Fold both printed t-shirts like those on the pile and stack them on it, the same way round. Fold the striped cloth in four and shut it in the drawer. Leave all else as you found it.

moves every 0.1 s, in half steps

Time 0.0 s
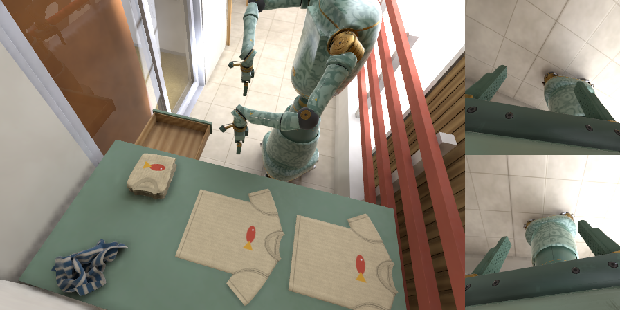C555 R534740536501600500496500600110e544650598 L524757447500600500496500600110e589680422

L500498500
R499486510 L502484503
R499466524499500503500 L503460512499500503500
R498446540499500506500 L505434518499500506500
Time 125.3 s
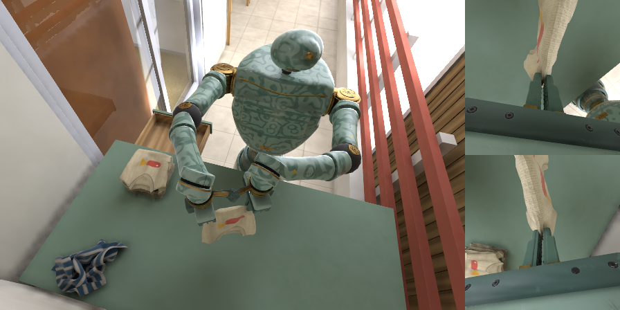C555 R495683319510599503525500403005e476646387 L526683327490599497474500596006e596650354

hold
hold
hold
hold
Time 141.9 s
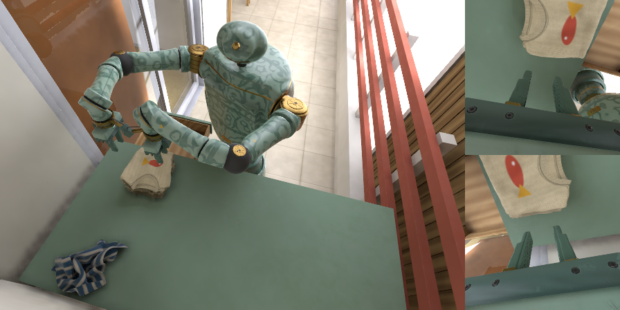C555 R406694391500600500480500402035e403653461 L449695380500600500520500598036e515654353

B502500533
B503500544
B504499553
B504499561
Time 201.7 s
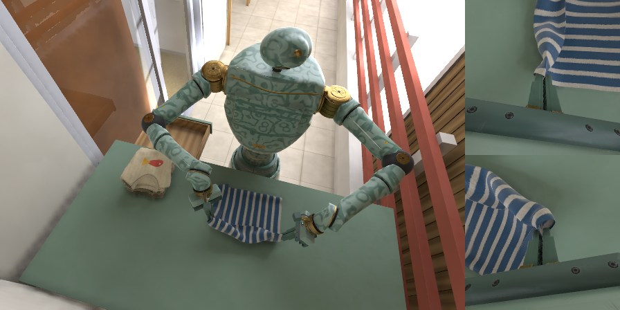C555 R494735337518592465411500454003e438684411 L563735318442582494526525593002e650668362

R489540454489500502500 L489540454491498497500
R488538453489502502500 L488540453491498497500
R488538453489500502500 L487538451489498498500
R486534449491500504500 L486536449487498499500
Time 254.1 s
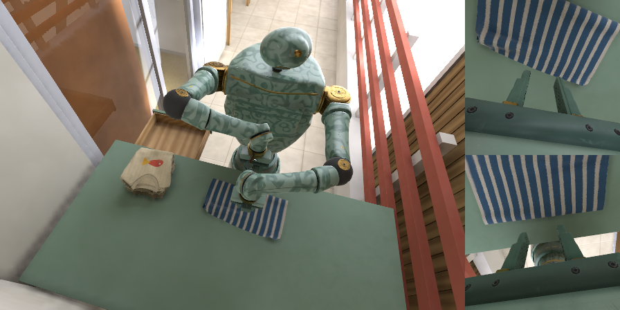C555 R535718379498599490402500521047e468638392 L528718342502599510598500479040e598667352

R456506488500468500500 L531506485500466500493
R452506486500466500500 L533506485503464501500
R453506488500464500500 L535508484503464501500
R453508488498464501500e445538522 L535508484500464500500
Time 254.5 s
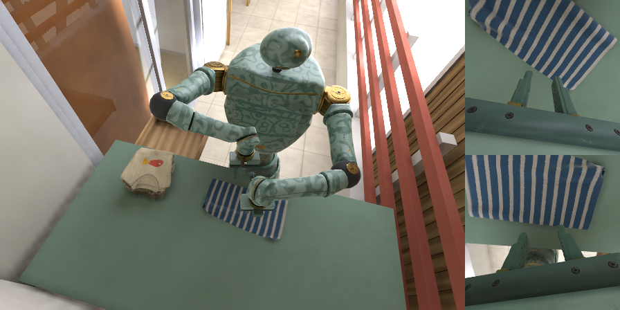C555 R524720376501600490400501493047e456644395 L536720338499599511600501507033e606670352

R454508485498464501500e451536523 L535508484500466500500
R454508485501464502500 L532508483502466499500
R455510487501466502500 L532512483502464499500
R457512485498466501500 L531514485500464500500e529526505
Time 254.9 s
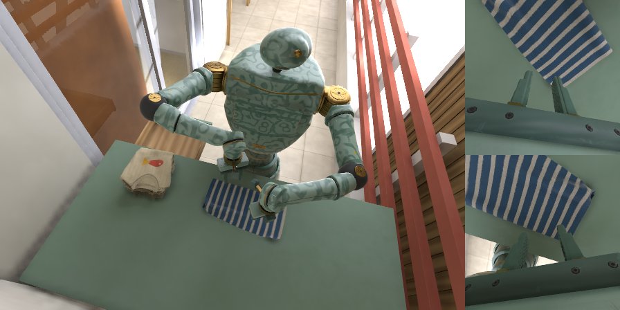C555 R515722373503600491405501470047e445651401 L542722335496599511595500530033e613674352

R458516484498464501500 L529516486500464500500
R460520483500464500500 L529520486502466499500
R462522482500464500500 L531522485503466501500
R465524483498464501500 L531526485501464502500
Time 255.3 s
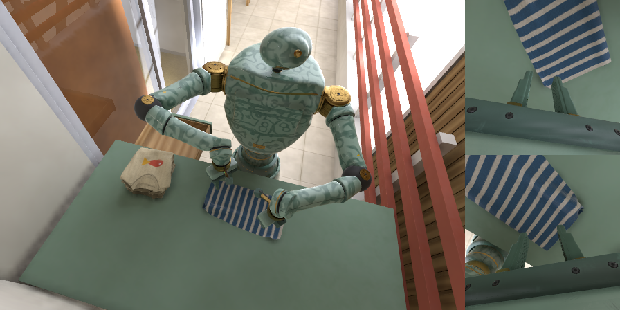C555 R505726369507599492418501443047e439658406 L549727331493599511582500557033e620679353

R466528482498464501500 L529530486500466500500
R468532480501464502500 L527534487500466500500
R468534478501466502500 L524538486500466500500
R470534477498466501500 L524538486500466500500
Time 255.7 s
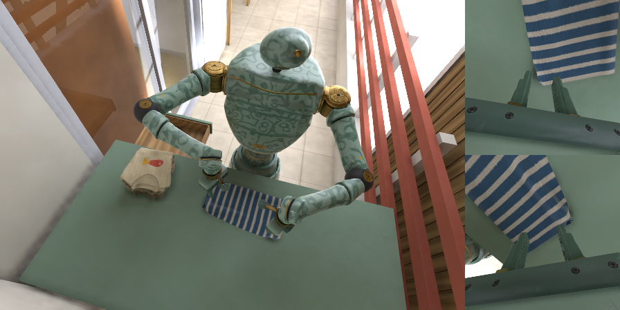C555 R499732365508600494434501425047e436665409 L554733328490599509567500574033e625685356

R470534479498464501500 L524538486500466500500
R470534479500464500500 L526538488501464502500
R471534478500466500500 L523536487501466502500
R477528484498472501500 L519530490500474500500
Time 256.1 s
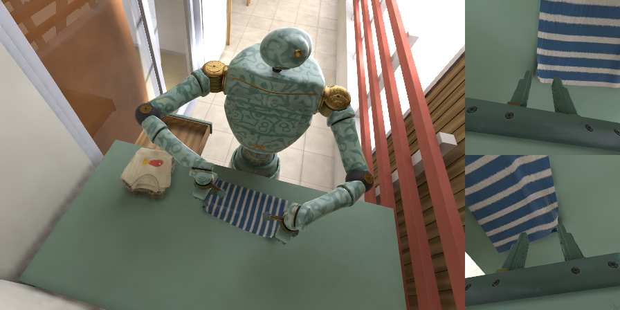C555 R491741359510599497458501409047e435671410 L560743325487599506543500591033e629691359

R483520489498480501500 L514520493500480500500
R491508494497488499500 L508510497
hold
R500498500500500500500
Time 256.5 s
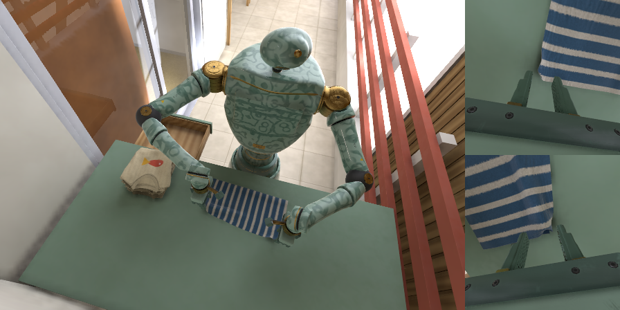C555 R489744358510599497468500405047e435673411 L562746324487599505534500594033e631693360

hold
hold
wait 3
L498498501
hold
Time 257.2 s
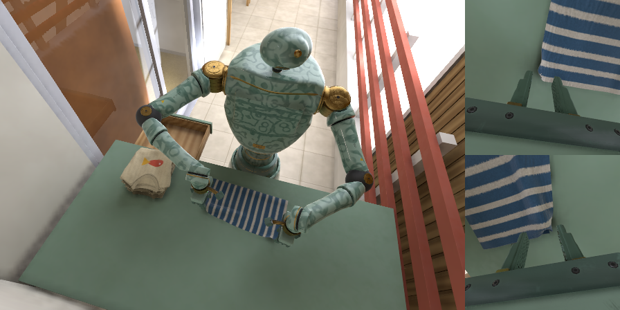C555 R489744357510599497468500405047e435673411 L562745324487599505534500594033e630693360

hold
hold
R498520497 L502514499
R497540492 L503528498
R497536492 L503528498
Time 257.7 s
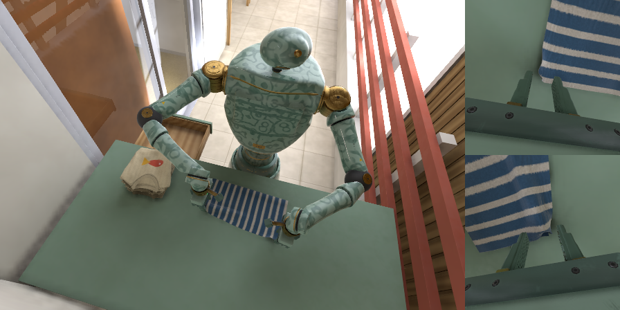C555 R489748357510599497468501405047e436676410 L562748323487599505534500594033e630695360

R499522498 L502520499
R498514501 L500514500
R499510503 L501510502
R500504500 L501506502
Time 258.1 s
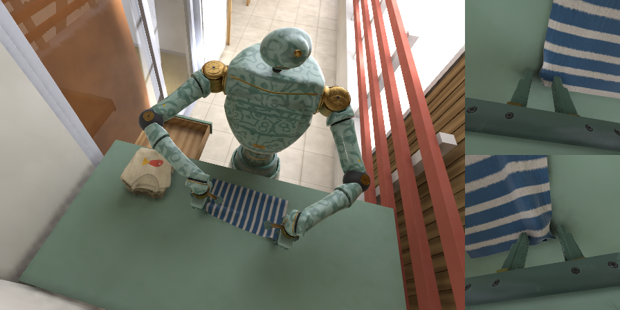C555 R488752356510599497468501405047e437678410 L562752323487599505535500594033e630696361

hold
hold
hold
R502500506500500500493 L501498502500500500493
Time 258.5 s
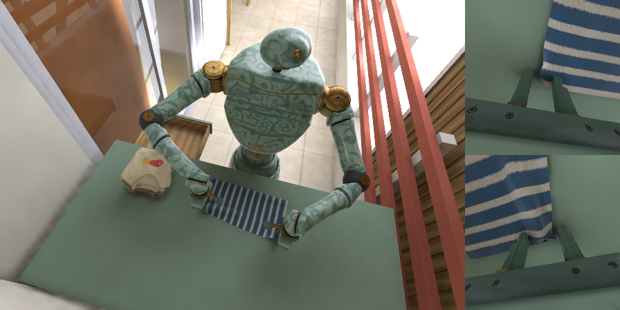C555 R488752356510599497468500405047e437678410 L562753323487599505534500594033e630697361

R504500509
R503498512500500500493 L499498503
R502498511 L499498503498500501493
R502498506500500500493
